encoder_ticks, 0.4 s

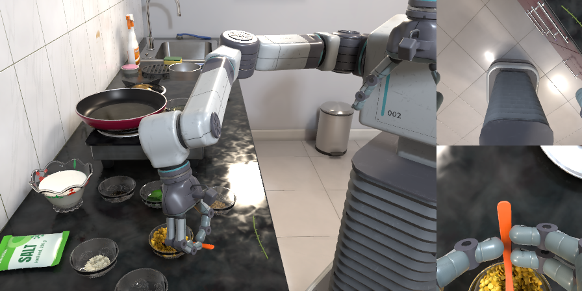R joints 106 30 -102 66 114 -76 22, 731 -194 48, -4 29 -95, 98 18 1, 5, tips 0 -13 130, 12 8 131, -12 8 131. L joints 155 23 -111 101 139 -87 157, 498 52 332, 0 0 -100, 0 -100 0, 126, tips 0 75 145, 12 -74 147, -12 -74 147. Torso joints 200. Camera 1106 217 563, -64 -61 -46, -69 72 1
3254,2386,887,2800,3343,1188,2296,5,0,-13,130,12,8,131,-12,8,131,3813,2307,785,3197,3630,1062,3835,126,0,75,145,12,-74,147,-12,-74,147,200

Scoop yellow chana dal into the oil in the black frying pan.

3289,2348,840,2844,3267,1175,2385,1,0,-6,126,12,3,128,-12,2,128,3814,2307,785,3197,3630,1062,3835,126,0,75,145,12,-74,147,-12,-74,147,200
